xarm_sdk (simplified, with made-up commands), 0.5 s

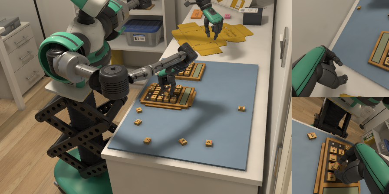R 442 -42 69, 4 -1 -100, -93 37 -4, 7, tips 15 32 124, 15 63 125, 7 45 63, -10 42 56, -22 41 51. L 557 384 144, -1 0 -100, -82 57 1, 15, tips 15 -26 124, 15 -68 126, 6 -43 74, -10 -41 65, -21 -39 60. Base. Camera 803 -1206 844, -31 78 -55, 95 31 -9
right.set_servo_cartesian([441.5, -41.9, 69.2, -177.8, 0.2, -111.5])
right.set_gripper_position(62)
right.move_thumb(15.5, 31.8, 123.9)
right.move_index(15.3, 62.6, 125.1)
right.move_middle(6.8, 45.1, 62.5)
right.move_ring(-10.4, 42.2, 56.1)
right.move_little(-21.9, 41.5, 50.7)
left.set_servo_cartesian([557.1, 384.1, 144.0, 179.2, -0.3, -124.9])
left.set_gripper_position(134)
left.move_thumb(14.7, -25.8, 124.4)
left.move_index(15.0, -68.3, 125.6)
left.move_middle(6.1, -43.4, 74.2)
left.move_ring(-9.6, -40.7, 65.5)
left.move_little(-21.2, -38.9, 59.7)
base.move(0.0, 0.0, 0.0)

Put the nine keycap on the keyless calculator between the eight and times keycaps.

right.set_servo_cartesian([435.1, -14.9, 53.5, -177.5, 0.4, -90.5])
right.set_gripper_position(0)
right.move_thumb(16.1, 45.5, 119.6)
right.move_index(17.2, 50.1, 120.8)
right.move_middle(6.8, 44.6, 63.3)
right.move_ring(-10.5, 42.0, 56.6)
right.move_little(-21.3, 41.0, 50.9)
left.set_servo_cartesian([556.6, 383.8, 144.2, 179.3, -0.3, -124.9])
left.set_gripper_position(131)
left.move_thumb(14.8, -25.8, 124.4)
left.move_index(14.7, -68.5, 125.3)
left.move_middle(6.0, -43.5, 74.3)
left.move_ring(-9.6, -40.8, 65.0)
left.move_little(-21.0, -39.3, 59.6)
